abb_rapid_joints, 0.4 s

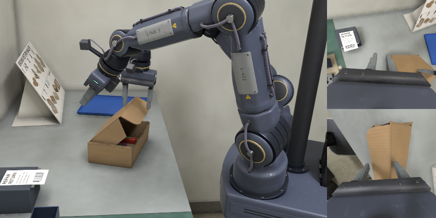R joints -2 50 48 80 -52 81 -42, 500 -5 187, 6 1 -100, 98 16 6, 72. L joints -18 15 -12 100 -24 32 23, 561 210 263, 60 -8 -80, 6 -99 14, 26. Torso joints 486. Base. Camera 11 1098 632, 31 -88 -36, -94 -35 4
T_ROB_R: MoveAbsJ [-2.0,49.6,47.6,79.9,-51.8,81.1,-41.9], vmax, fine, tool0;
T_ROB_R: g_MoveTo 71.8;
T_ROB_L: MoveAbsJ [-17.6,14.6,-12.5,99.6,-24.1,32.2,22.6], vmax, fine, tool0;
T_ROB_L: g_MoveTo 25.5;
Set_torso [485.9];
Set_base [0.0,0.0,0.0];

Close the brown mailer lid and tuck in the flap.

T_ROB_R: MoveAbsJ [-3.4,52.2,47.3,73.3,-50.2,86.1,-45.1], vmax, fine, tool0;
T_ROB_R: g_MoveTo 71.6;
T_ROB_L: MoveAbsJ [-17.7,14.5,-12.5,99.7,-24.2,32.1,22.7], vmax, fine, tool0;
Set_base [-0.1,0.1,0.0];
